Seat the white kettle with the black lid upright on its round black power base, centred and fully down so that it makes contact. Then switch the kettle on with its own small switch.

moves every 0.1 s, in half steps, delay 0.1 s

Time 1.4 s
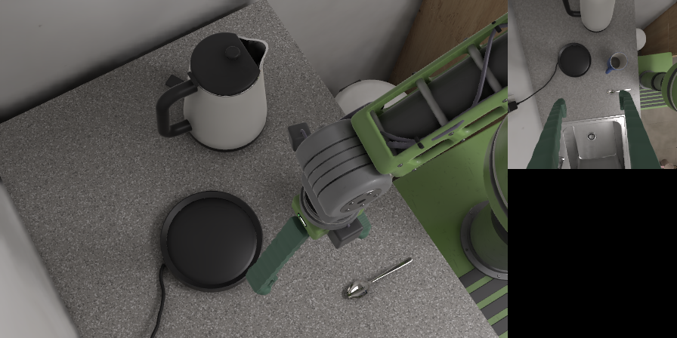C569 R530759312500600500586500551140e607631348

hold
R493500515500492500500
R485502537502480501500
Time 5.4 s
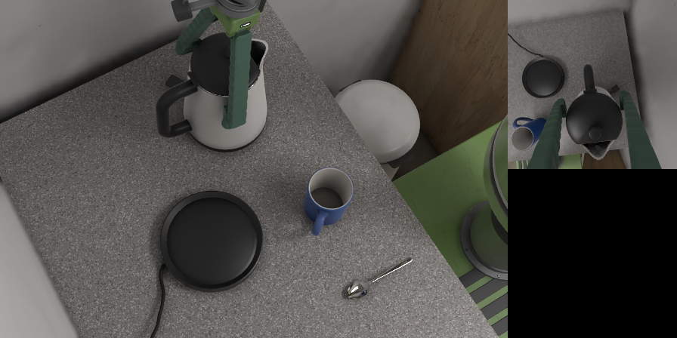C569 R492789393482598489449500586140e582649388

hold
hold
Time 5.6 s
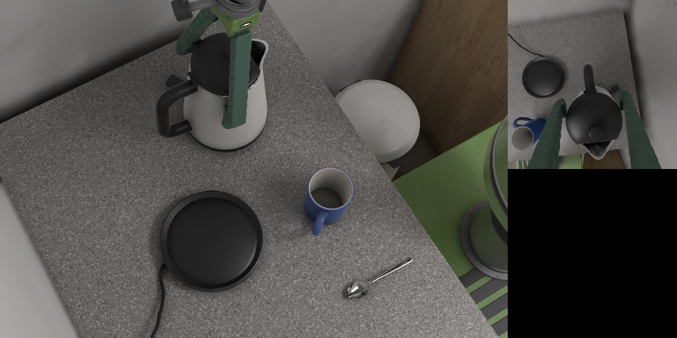C569 R492789393482598489449500586133e582649388

hold
hold
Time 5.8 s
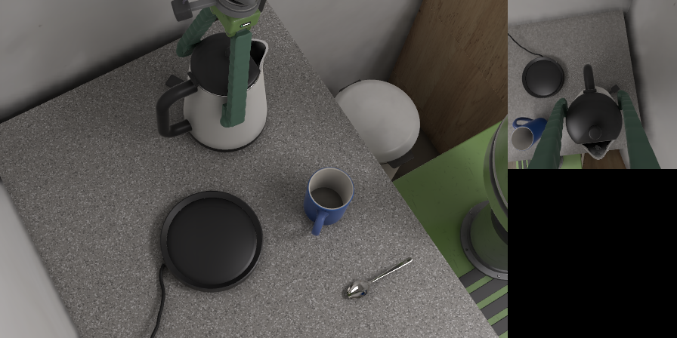C569 R492789393482598489449500586131e582649388

hold
hold
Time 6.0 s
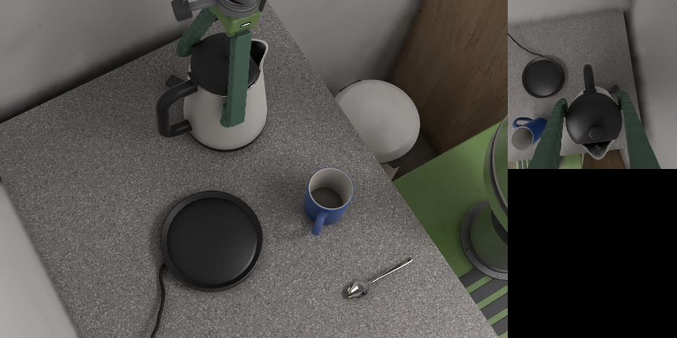C569 R492789393482598489449500586131e582649388

R501498498
R500492500
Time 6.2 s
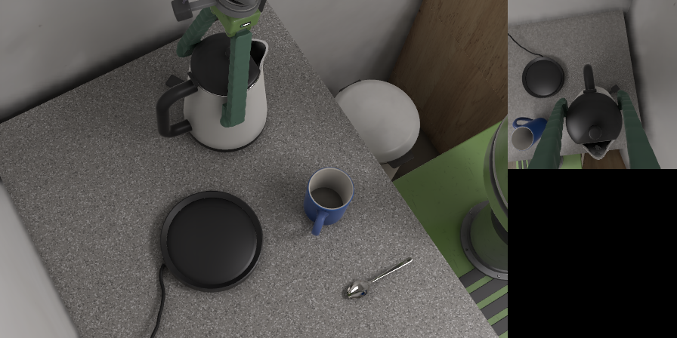C569 R492789393482598489449500586131e582649388

R500482500
R498468499
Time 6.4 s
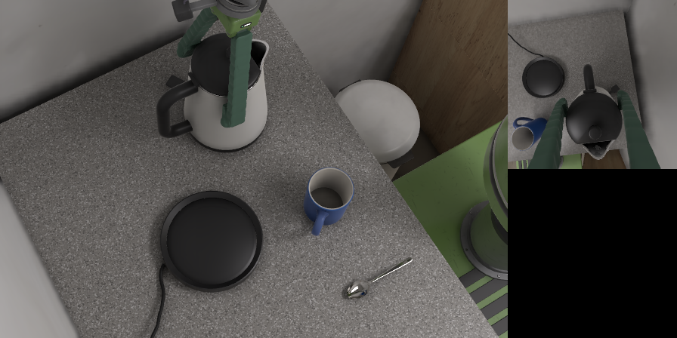C569 R492789393482598489449500586131e582648388

R499454502
R501444503
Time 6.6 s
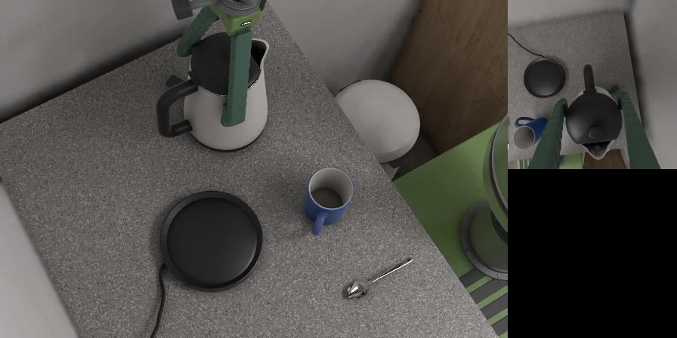C569 R492786393482598489449500586131e584647387

R502450501
R500462500
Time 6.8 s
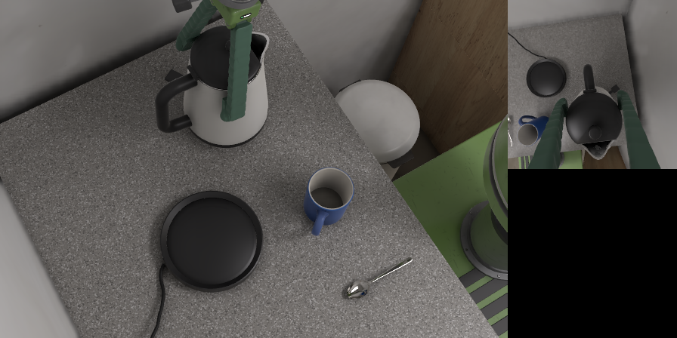C569 R492780393482598489449500586131e586645387

R503476499
R500484500
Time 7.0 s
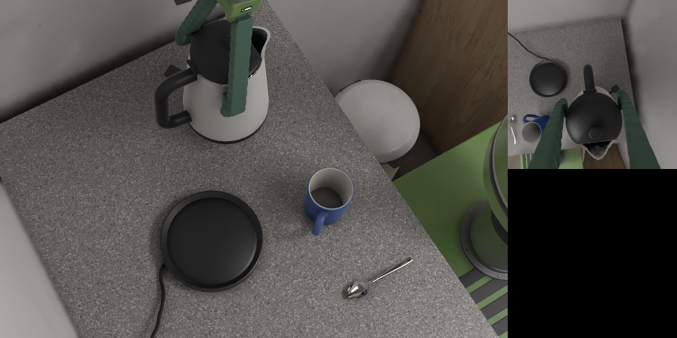C569 R492778393482598489449500586131e587644387

hold
hold
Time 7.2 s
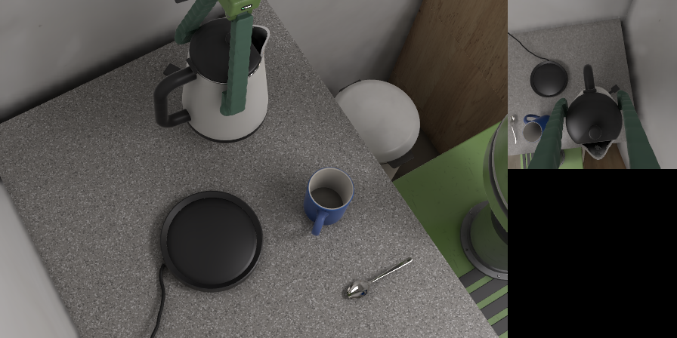C569 R492777393482598489449500586131e587644387

hold
R501490487501502498500
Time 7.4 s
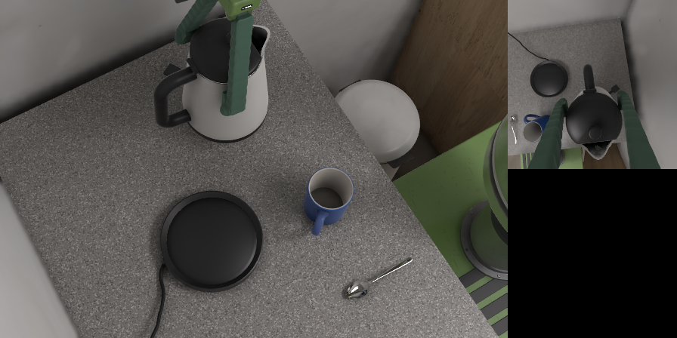C569 R492778393482598489449500586131e587644387

R500488471
R497490450
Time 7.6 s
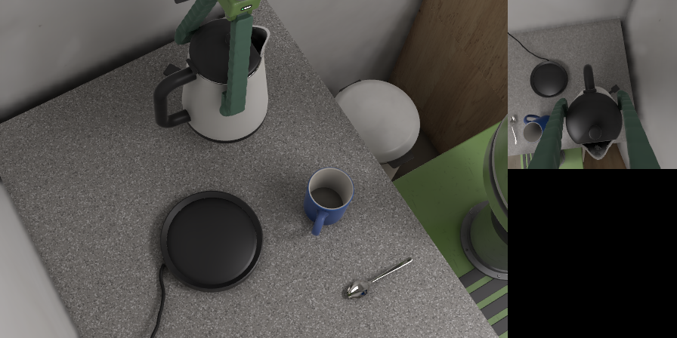C569 R492778391482598489449500586131e586644385

R496490437500502500500
R497490421
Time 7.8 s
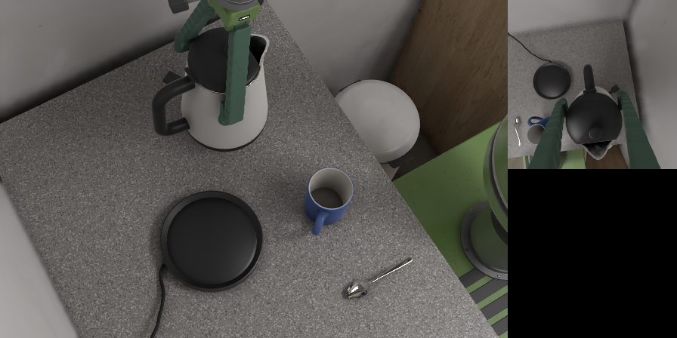C569 R491777385482598490450500586131e586643382

R496490410501504498500
R494494404
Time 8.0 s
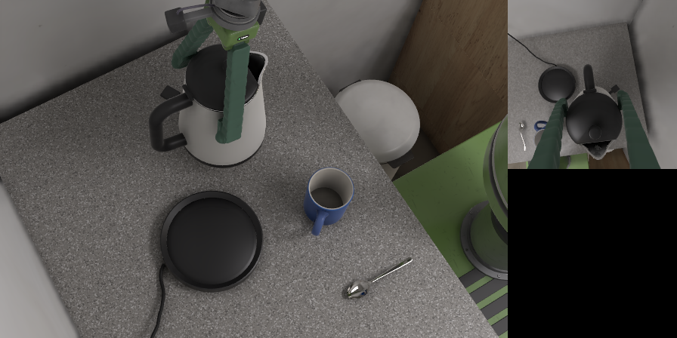C569 R491777376482598490451500587131e586643377

R494494404498502499500
R495494407498502499500
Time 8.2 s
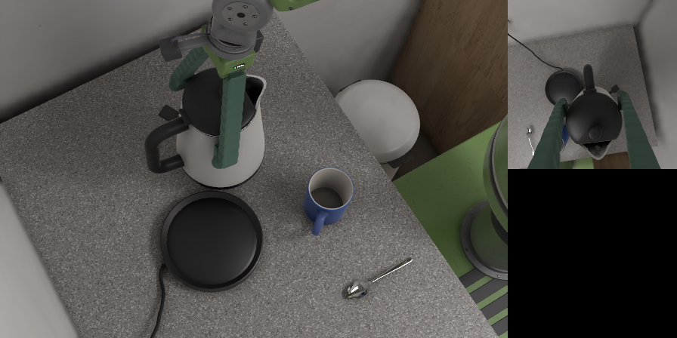C569 R489778365482598491452499588131e585644372

R495494407500504500500
R493496406
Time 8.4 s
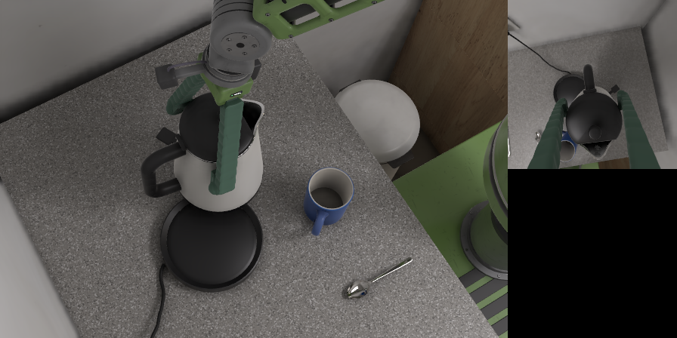C569 R489778355482598491454500589131e585645366

R494496409498502499500
R497496426
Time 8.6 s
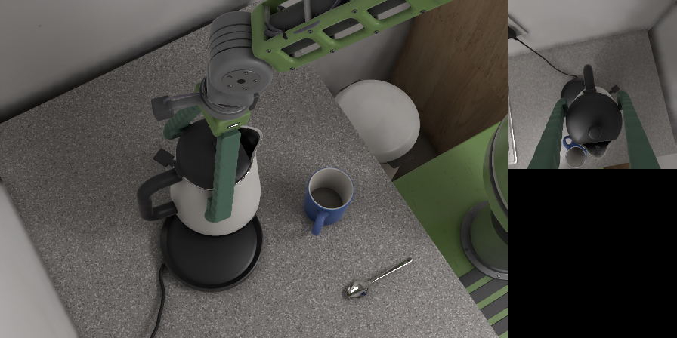C569 R488778344481598491455500589131e584646362

R496496438498502499500
R498494457
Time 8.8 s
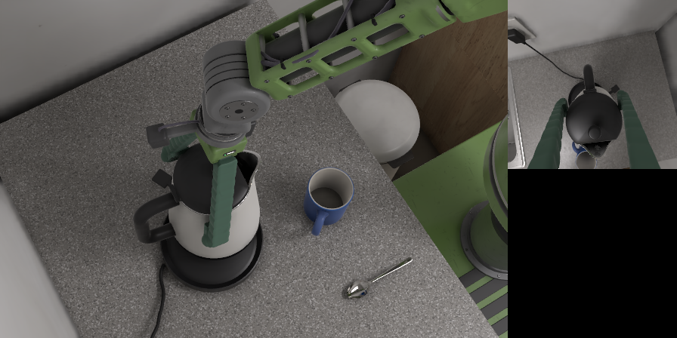C569 R487779336482598491455500590131e583648358

R501494474
hold
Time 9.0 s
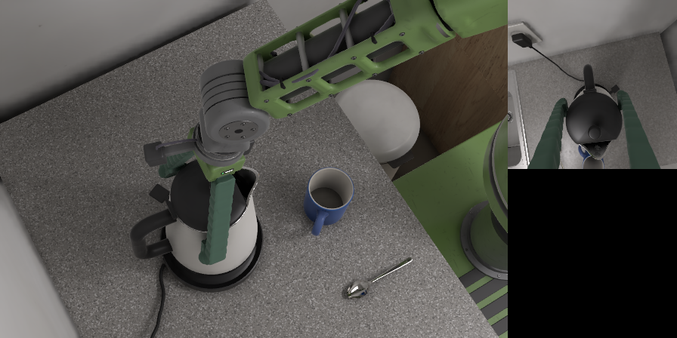C569 R487780332481598490456501590131e583648357

hold
R502490501
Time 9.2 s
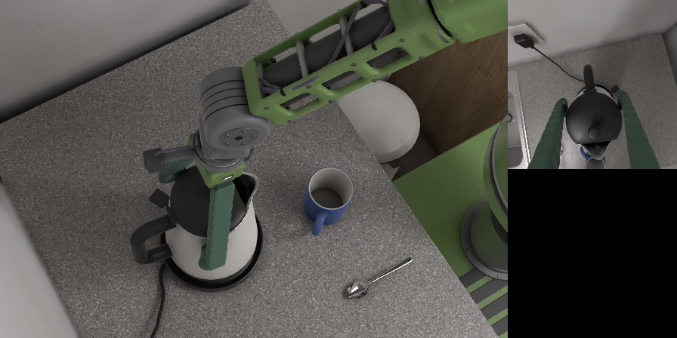C569 R487780331482598490456501590131e583648357

hold
R502490501503502499500
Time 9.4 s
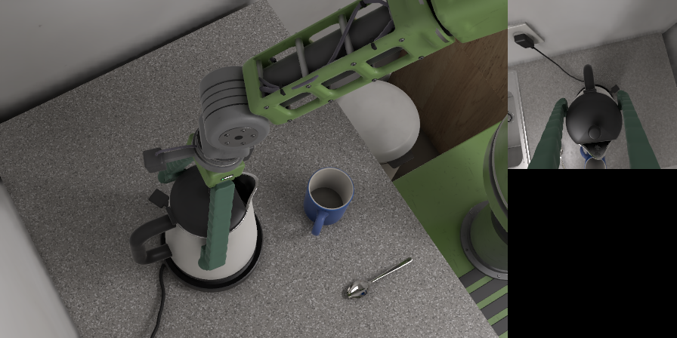C569 R487780331481598490456501590131e583648357

hold
hold
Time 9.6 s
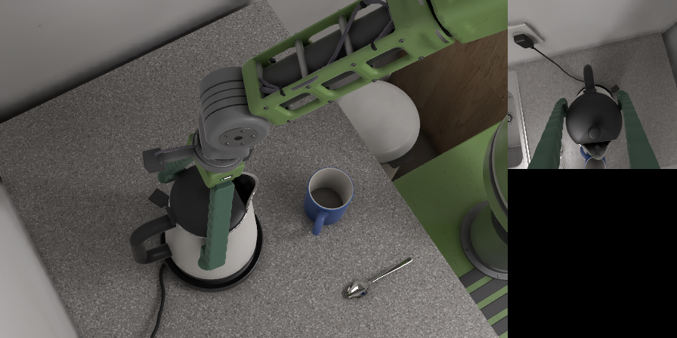C569 R486780331481598491457500590131e583648356

hold
hold
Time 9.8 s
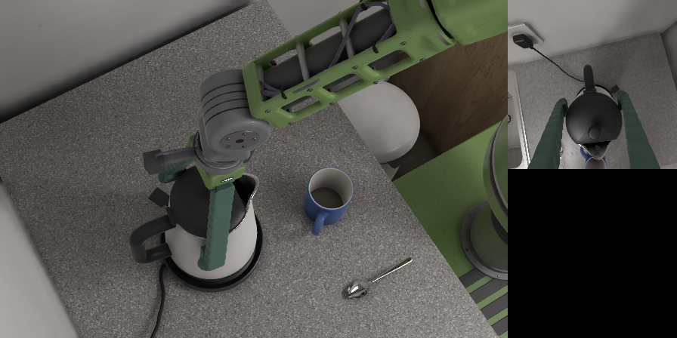C569 R487780331481598491457500590131e583648356

hold
R504490500
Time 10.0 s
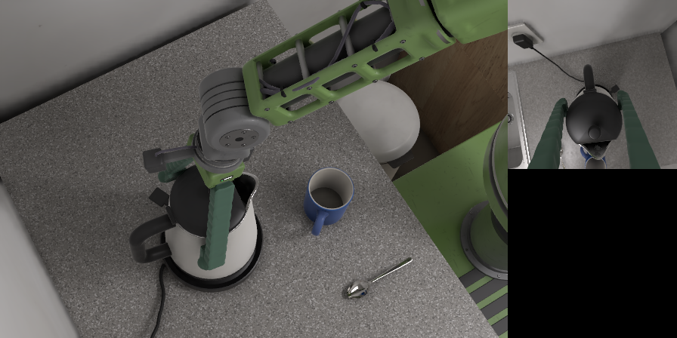C569 R486780331481598491457500590131e583648356

hold
hold
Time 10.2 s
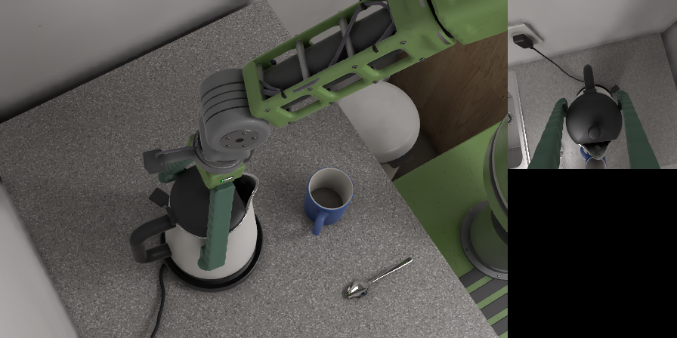C569 R487780331481598491457500590131e583648356

hold
hold
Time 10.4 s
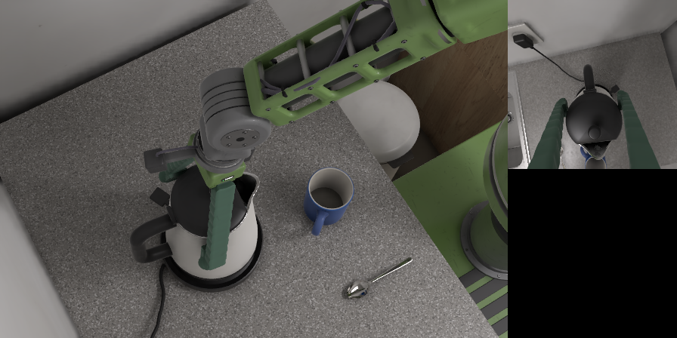C569 R487780331481598491457500590131e583648356

R504498502
R503506499
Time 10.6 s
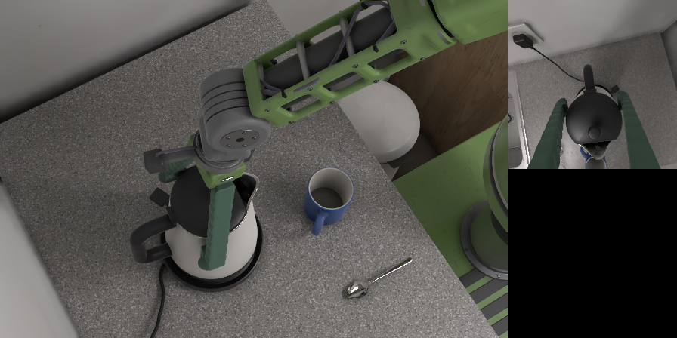C569 R487780331481598491457500590131e583648356

R503512499
R503510499
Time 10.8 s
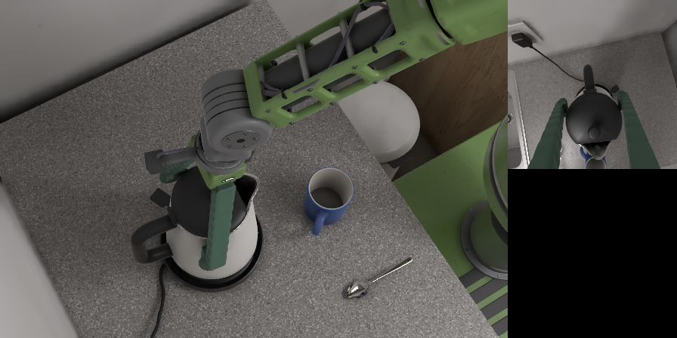C569 R487782331481598491457500590131e582649356

R504506502
R504504502
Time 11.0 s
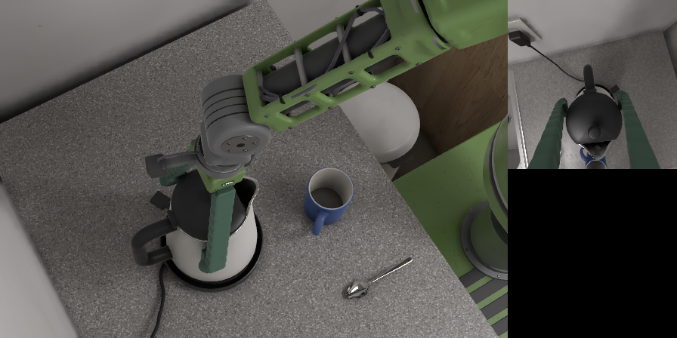C569 R487784331481598491457500590131e581650356

R502502501
R504504502
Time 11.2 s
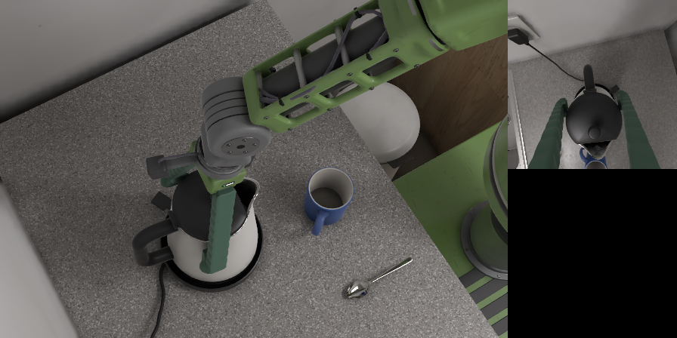C569 R487785331481598491457500590131e581650356

hold
hold
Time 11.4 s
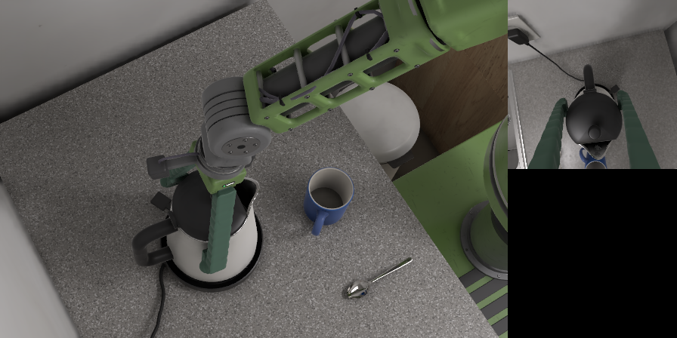C569 R487785331481598491457500590131e581650356

R500492500
hold
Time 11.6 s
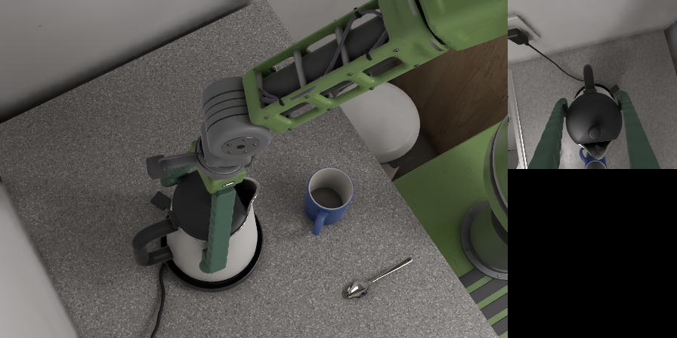C569 R487785331481598491457500590131e581650356

hold
hold
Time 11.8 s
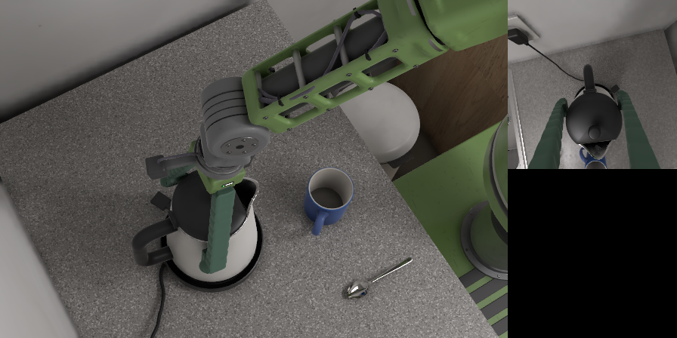C569 R487785331481598491457500590131e581650356

hold
hold
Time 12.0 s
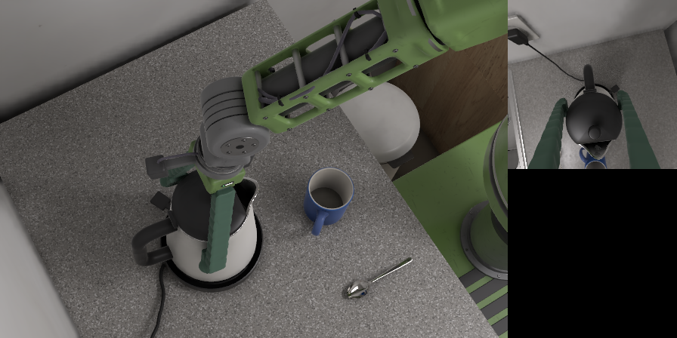C569 R487785331481598491457500590131e581650356

hold
hold
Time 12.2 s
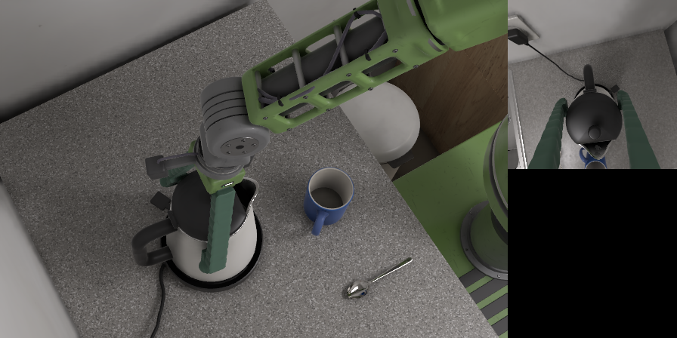C569 R487785331481598491457500590131e581650356

hold
R502500501500500500510
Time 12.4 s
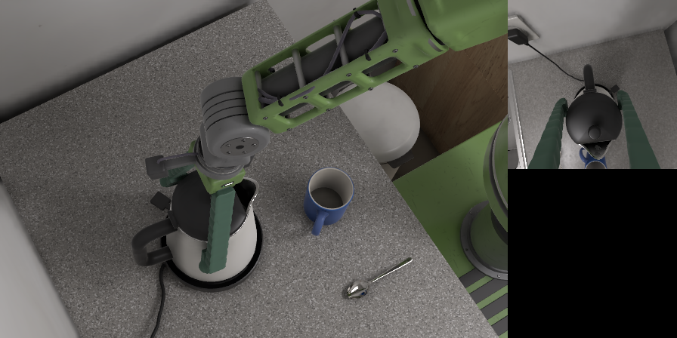C569 R487785331481598491457500590131e581650356

hold
R502500501
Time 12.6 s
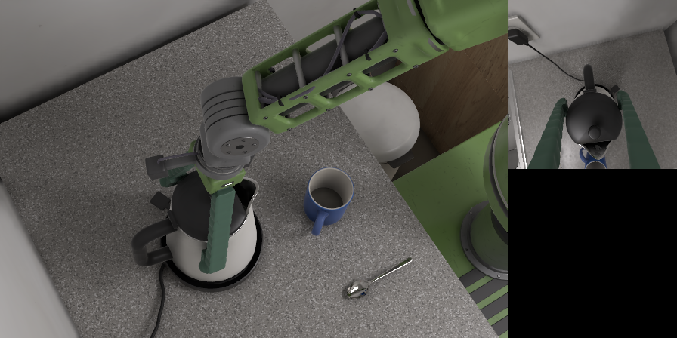C569 R487785331481598491457500590131e581650356

hold
hold
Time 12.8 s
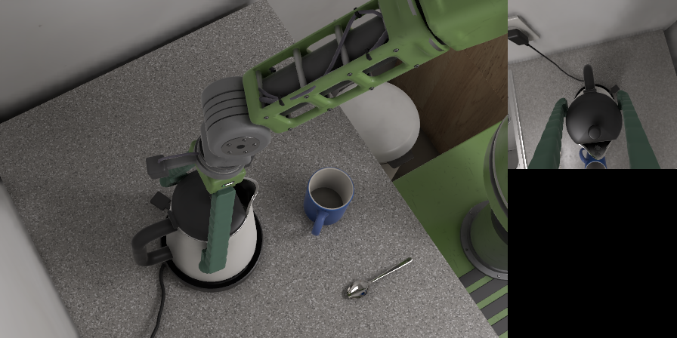C569 R487785331481598491457500590134e581650356

hold
R502498501
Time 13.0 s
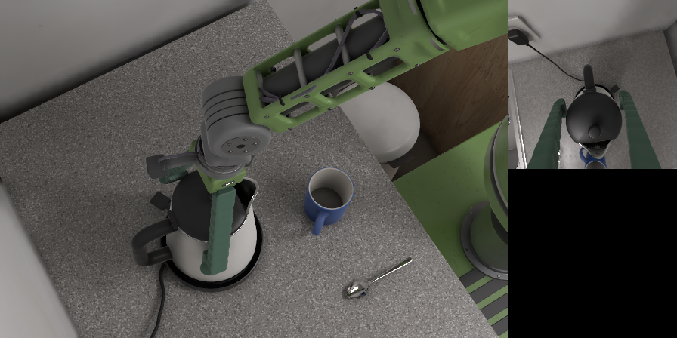C569 R487785331481598491457500590140e581650356

R504470500
R507438503
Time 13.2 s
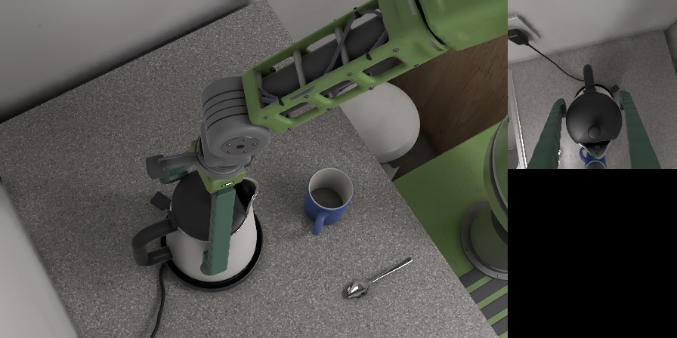C569 R487784331481598491457500590140e582649356

R507416508
R500410518
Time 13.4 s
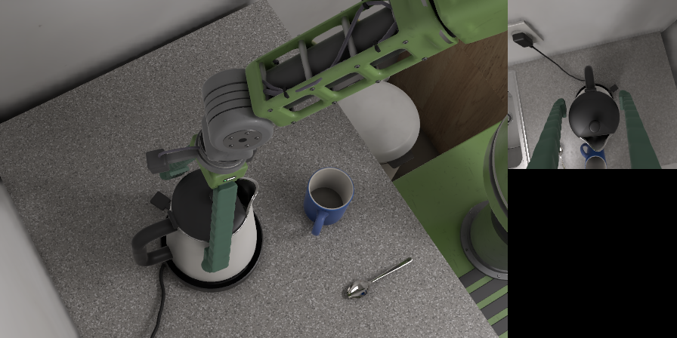C569 R488775332481598491457500590140e586645357

R480428539502500496500
R460456563503500495500
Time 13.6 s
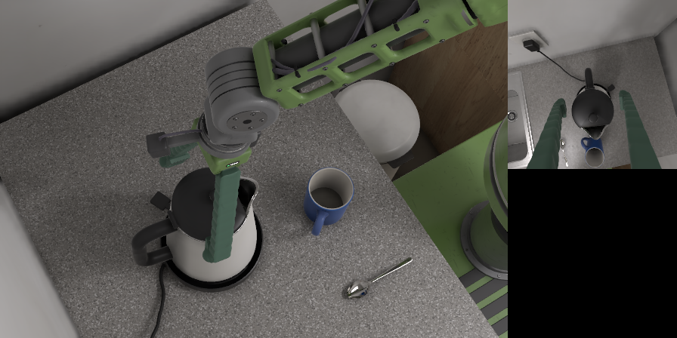C569 R487765334481598491457500590140e588643359

R441484579501500494500
R434498584503500495500
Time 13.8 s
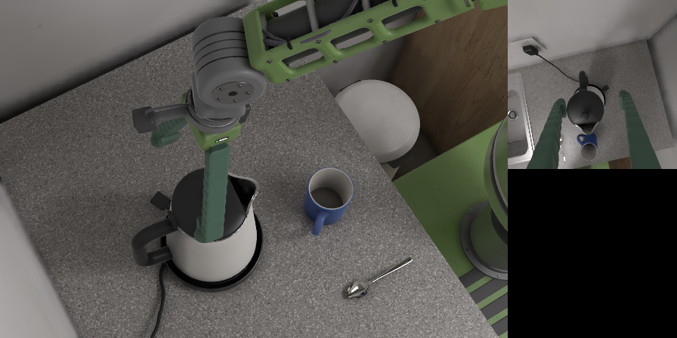C569 R482762342483598492456500590140e583647363

R434502586503500495500
R434506584504500497500
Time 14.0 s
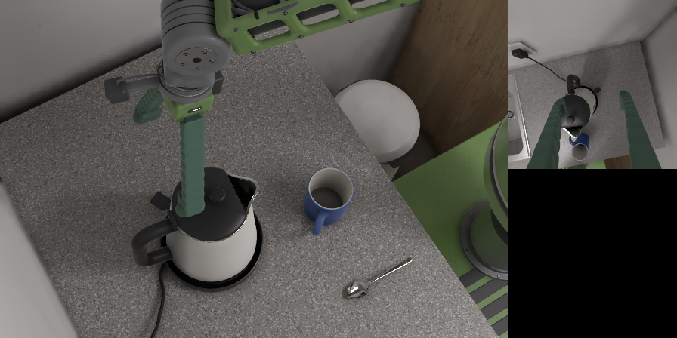C569 R475762351486599493456501590140e576654367

R440526578504500497500
R448548569504500497500
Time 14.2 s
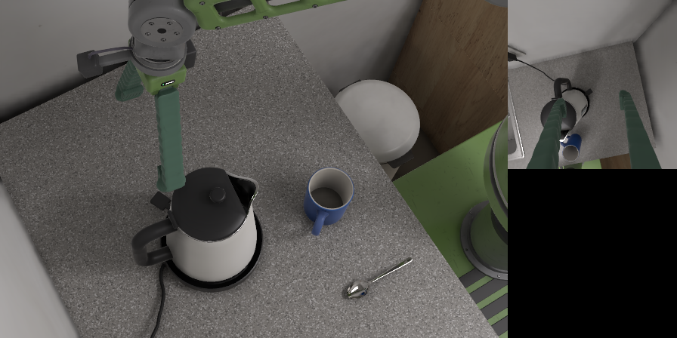C569 R468763361488599493456501590140e570663371

R464576545504500497500
R484596521
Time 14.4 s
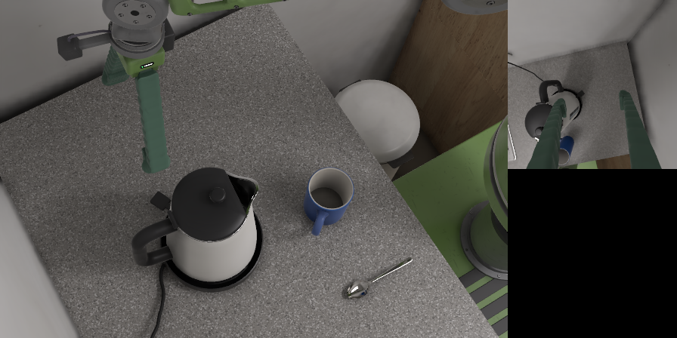C569 R462769368490599494456501590140e565673373

R496606503502502501500
R501606498
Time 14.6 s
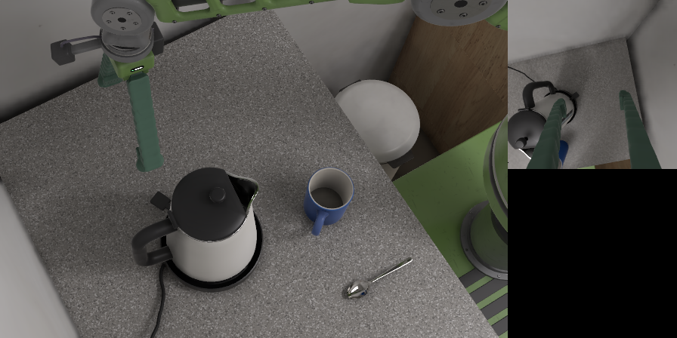C569 R461781369491599495456501590140e562678373

R502608496
R504606497
